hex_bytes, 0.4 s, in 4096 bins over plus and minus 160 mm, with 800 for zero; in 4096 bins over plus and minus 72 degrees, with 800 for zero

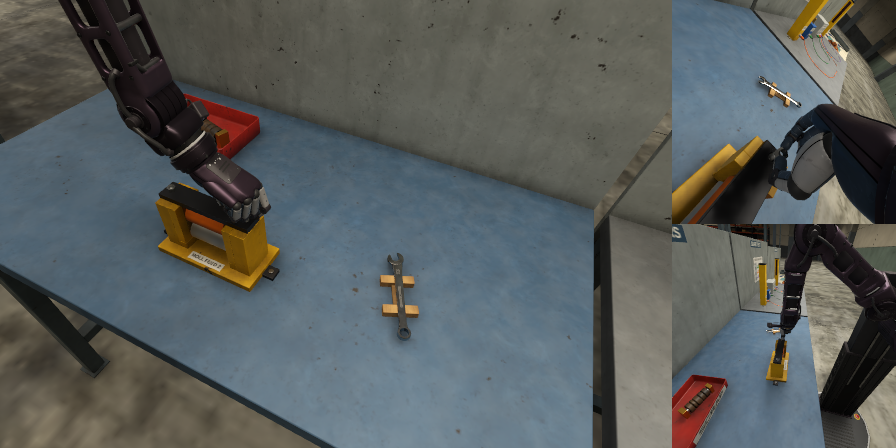R -120 440 427, 0 100 0, 96 0 -30, 4, tips 14 27 90, 15 49 92, 5 38 52, -8 35 47, -18 35 43. Base. Camera 573, 4 72 69, 100 -5 0

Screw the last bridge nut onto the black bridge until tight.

8037FF81F800800800FFF800800800800800800800800800800800800800800800800800800
